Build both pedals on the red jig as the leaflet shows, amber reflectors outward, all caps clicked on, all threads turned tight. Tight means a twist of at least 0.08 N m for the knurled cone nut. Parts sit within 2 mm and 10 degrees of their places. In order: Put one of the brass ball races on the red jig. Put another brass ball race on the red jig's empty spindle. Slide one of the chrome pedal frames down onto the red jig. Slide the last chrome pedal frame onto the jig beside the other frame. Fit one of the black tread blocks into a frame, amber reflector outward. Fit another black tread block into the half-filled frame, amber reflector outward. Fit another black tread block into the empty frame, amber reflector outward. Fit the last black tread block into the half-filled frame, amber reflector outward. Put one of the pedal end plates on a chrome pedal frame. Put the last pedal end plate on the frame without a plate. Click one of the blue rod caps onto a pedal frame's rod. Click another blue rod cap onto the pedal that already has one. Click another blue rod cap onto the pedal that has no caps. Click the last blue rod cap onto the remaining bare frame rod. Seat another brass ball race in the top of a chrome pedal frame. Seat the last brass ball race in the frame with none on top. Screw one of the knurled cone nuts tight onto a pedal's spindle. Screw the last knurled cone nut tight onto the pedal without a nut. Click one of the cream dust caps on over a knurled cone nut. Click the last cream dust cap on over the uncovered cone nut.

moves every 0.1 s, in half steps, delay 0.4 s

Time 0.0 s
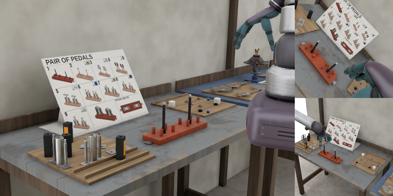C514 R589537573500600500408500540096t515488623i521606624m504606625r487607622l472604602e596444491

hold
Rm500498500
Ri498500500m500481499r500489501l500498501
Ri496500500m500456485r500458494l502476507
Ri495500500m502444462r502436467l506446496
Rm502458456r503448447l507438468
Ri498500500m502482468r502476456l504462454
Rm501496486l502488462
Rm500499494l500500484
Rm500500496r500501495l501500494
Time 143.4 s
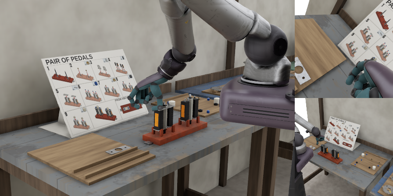C514 R497590555497600495404499528026t516518607i516575608m506544574r490540565l479539559e514487484

R456554451504458501500
R472542469502476501500
R484534483500488500500
R492524491
R499516498
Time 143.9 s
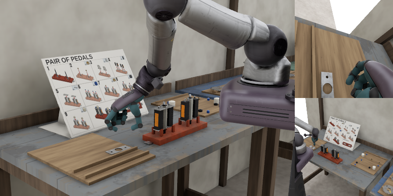C514 R481603539500600500403500475026t516518607i516575608m506544574r490540566l479539560e510499479

R500508500
hold
hold
hold
R502512499499498502500
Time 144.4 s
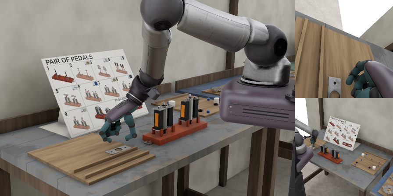C514 R478609536501600500406501467026t516518607i516575608m506544574r490540566l479539560e509505479

R502526499
R502534499
R502532499
R502524499
R502518501
R498510506
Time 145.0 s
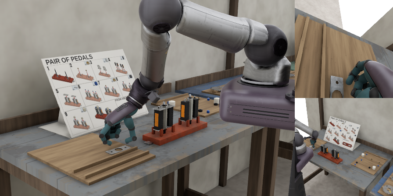C514 R478611536500600500406500467026t516518607i516575608m506544574r490540566l479539560e508506479

R494508513i500501500e493514502
R487506521
R483506530
R480506532
R483506530
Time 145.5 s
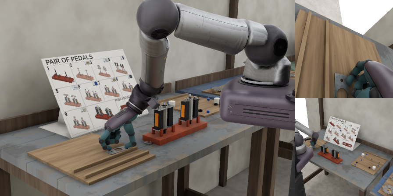C514 R478616536499600500406499466026t516518606i516575607m506544574r490540566l479539560e506510480

R486506525
R490504518
R495502511t498498501
R498498506
R501494504
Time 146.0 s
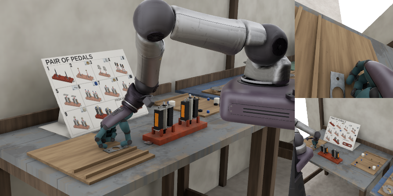C514 R474616541500600500406500467025t517519606i516576607m506544574r490540566l479539560e504512483

R503488503
R503482503
R504480501
R502484501t501501499
hold
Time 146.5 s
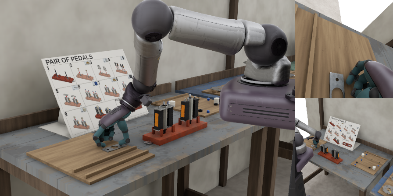C514 R472615542500600500406500467027t516518607i516576607m506544574r490540566l479539560e503512485

hold
hold
R504496501500520500500
R502494501500540500500e518486474
R502494499500560500500
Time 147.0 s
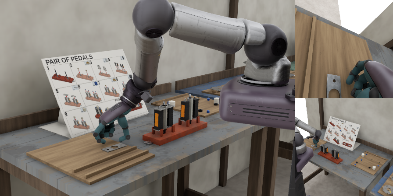C514 R472613543500600500406500467026t516518606i516576607m506544574r490540566l479539560e504510485

R502494499500570500500
R504492499500582500500
R504492501500588500500
R502492501500590500500
R502494499500588500500
R502494499502576501500
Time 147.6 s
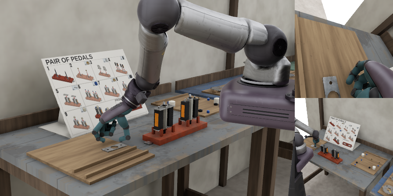C514 R472612543500600500401500489026t517518606i516576607m506544574r490540566l479539560e508506480

R502494499502562501500e528470481
R502494499502544499500e519482487
R502494501500530500500
R502496499500516500500
R504498501500508500500
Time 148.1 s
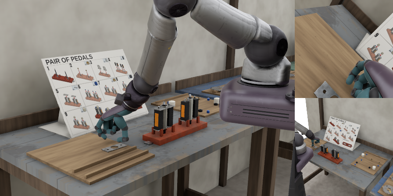C514 R472611542500600499416500554026t517518606i516576607m506544574r490540566l479539560e516496472

hold
hold
R502498501
hold
R504498499500498500500t500504500i500495500
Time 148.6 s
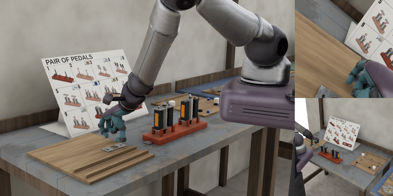C514 R473610542500600500430500571026t517518606i516576607m506544574r490540566l479539560e519493470

R509496497500494500500
R512494493500492500500
R513494491500492500500t500502500i500495500
R511496493500494500500
Rt500498500i501495500
Rt500496500i501495500
Ri501495500
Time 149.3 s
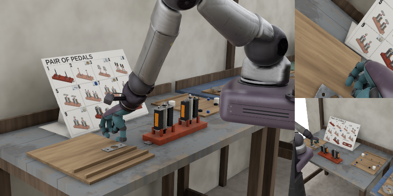C514 R474609542500600500428500570020t516522606i517571607m506544574r490540566l479539560e519493470

Ri500495500
Ri500495500
Ri500495500
Ri501495500
Rt500504499i501497498r500500499
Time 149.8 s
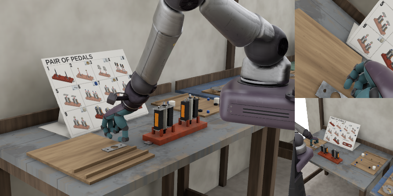C514 R475609540500600500427500568019t516520606i518565607m506544574r490540566l479539560e520494468

Rt501516496i503488492m500500498r500500497l500501498
Rt501504501i500499501m500500501r499500500l501500500
Rt501503501m500500501r500500501l500500501
Rt501501502
Ri498502501
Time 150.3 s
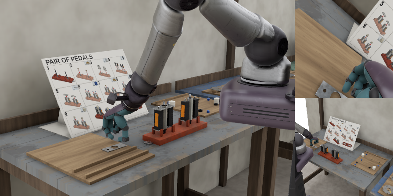C514 R475609541500600500427500568016t517519606i519557608m506544574r490540566l479539560e520494468

R502502501t500505500
R504514501499500502500t500505500
R504526501t500505500
R504532501t500505500
R502532501t500504498i501496498m500500499l501500499
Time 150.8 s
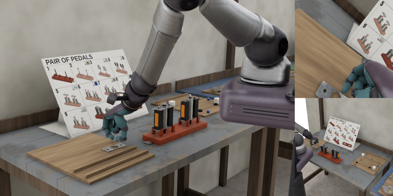C514 R475609540500600500427500568006t518529606i519556608m506544574r490540566l478539560e520494468

R502526501t501514491i503486491m500500497r500500497l501500498
R501518502t499500500i500500499m499500500r499500500l501500500e498534487
R498508508t499499502i499505502m500500501r500500501e498526491
R492502514m500500502l500500501e494520498
R487500521i499504503e486512511
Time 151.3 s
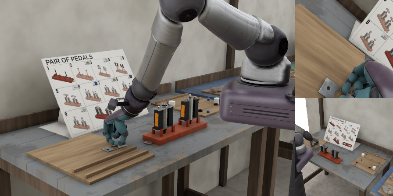C514 R475614541500600500427500568000t518536606i519555608m507544574r490540566l478539560e519501466

R486502525t500499501i499504503e482506518
R487502523i499505503e484504518
R490502518i499505504e487502517
R495498511i498506504e493498510
R498496506e495494509
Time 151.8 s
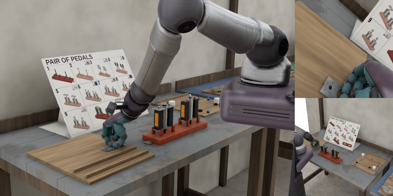C514 R473616542500600500427500568000t517539606i519553606m506544574r490540566l479539560e518506465

R501492502t500499501i498506504
R501486502i499505503
R504482501
R503480503t500500499i500500499
R504486501i500497498
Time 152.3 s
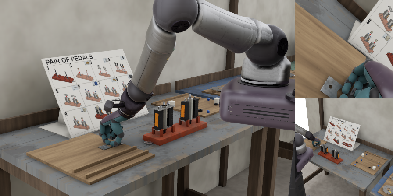C514 R471616545500600500426500568000t517538606i519556608m506544574r490540566l479539560e516505468

Ri501496498
R502496501
hold
hold
Rt500498501i499502500
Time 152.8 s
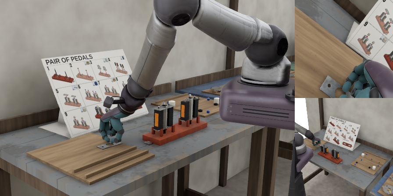C514 R471613545500600500427500568000t517537606i518559609m506544574r490540566l479539560e516502469

R502492501t500486500i498514499
R502484501t499482501i498519499
R502478501t499484501
R500478500500502500500t499492500
R498488499500504500500
R498498499
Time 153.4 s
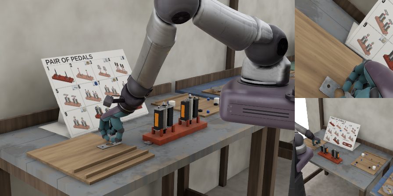C514 R471612545500600500427500568002t517534607i518560608m506544574r490540566l479539560e516501469

hold
R502502501500502500500
hold
R502500501
hold
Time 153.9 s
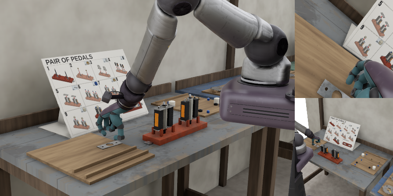C514 R471609545500600500428500569026t516519607i517576607m506544574r490540566l479539560e517496470

hold
R499510504500502500500
R496522505500506500500
R496530505
R498530506
R501524504
R501516502
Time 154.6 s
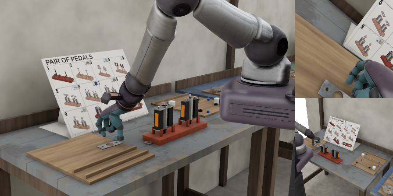C514 R470611545500600500429500570026t516519606i517576607m506544574r490540566l479539560e517497470

R502508501
hold
hold
R502500499t501505500i500495501
hold
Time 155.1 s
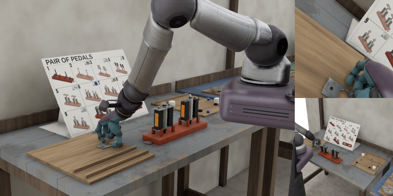C514 R470616546500600500430500572026t516519606i517576607m506544574r490540566l479539560e515503470

R504500499
R504500499i501495500
Ri501495500
Rt500502500i501495500
Rt500503500i500495500
Rt500499500i500499500
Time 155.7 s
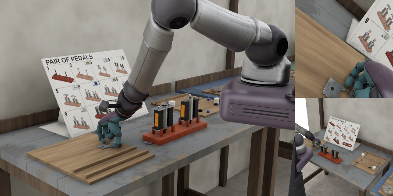C514 R470616546500600500430500572020t517523607i517572608m506544574r490540566l479539560e515504469

Rt500502499i500497499m500500498r500500498l500500499
Rt500503498m500500497r500500497l501500497
Rt500505499i500496499m500500497
Ri501495498m500500497r500500497l501500497
Rm500500497r500500497l500500497
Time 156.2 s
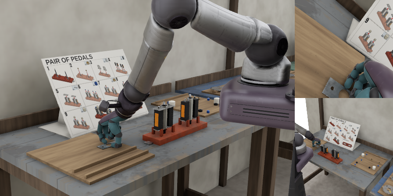C514 R470616546500600500430500572016t517524607i517567608m506544574r490540566l479539560e515504469

R502498501t500504498m500500497
R502492501m500500497r500500497l500500498
R502482501m500500497l500501498
R503466503m500500497r500501497
R505448504e514436523
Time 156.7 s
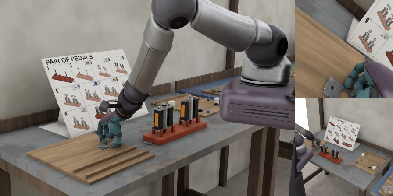C514 R470616546500600500430500572016t517525607i517567608m506544569r490540561l479539555e515504469

R516426511m500501498l500501499e525408535
R525406520m500501498r499501499l500501499
R546396535
R564398546
R581412557r500501499l500501499
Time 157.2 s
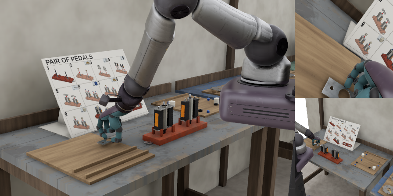C514 R470612546500600500430500572016t517525607i517567608m506544565r490541558l479540553e516498471

R591426567
R599442573500498500500e519456535
R604452577
R608464580
R608470580500498500500
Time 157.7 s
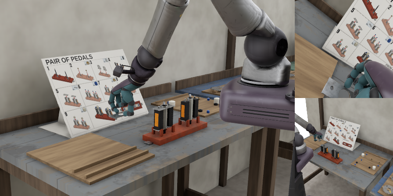C514 R481590554500600500430500571016t517525607i517567608m506545564r490542557l478541552e525477479

R610476581
R610480581
R611484583
R611486583
R611490583500498500500
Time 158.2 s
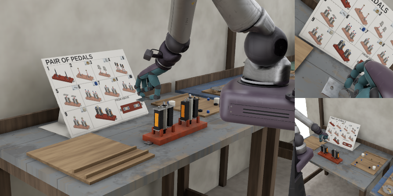C514 R500582569500600500429500571016t517525607i517567608m506545564r490542557l478542551e526471488

R610494581
R600502571
R582510560
R558516542
R536520525
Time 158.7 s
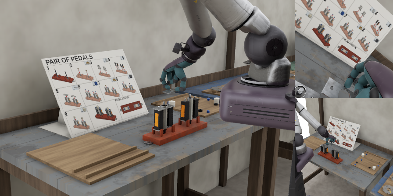C514 R525579588500600500429500570016t517525607i517567608m506545564r490542557l478542551e518471508

R519520512
R509516505
hold
hold
hold
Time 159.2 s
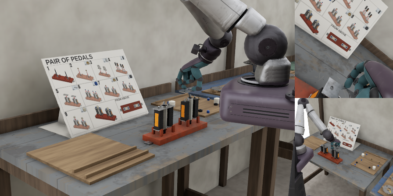C514 R539581598500600500428500570016t517525607i517567608m506545564r490542557l478542551e515475531

R502508499493496502500
R501514498488494507500
R502520501486494506500
R502520501490496505500
R502516499
R501512498
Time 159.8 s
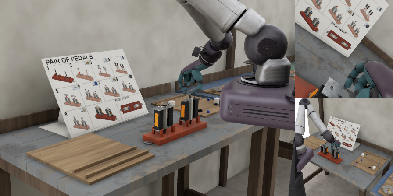C514 R539583598500600500428500569016t517525607i517567608m506545564r490542557l478542551e514477534

R502508499
R502508501
R502506501
R502508501
R502508499
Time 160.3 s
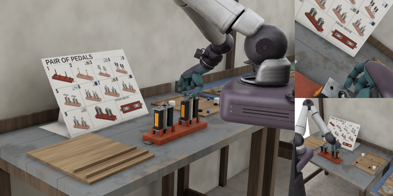C514 R539587598497600493426502567016t517525607i517567608m506545564r490542557l478542551e514479541

R502510499
R502508499
R502508499
hold
hold
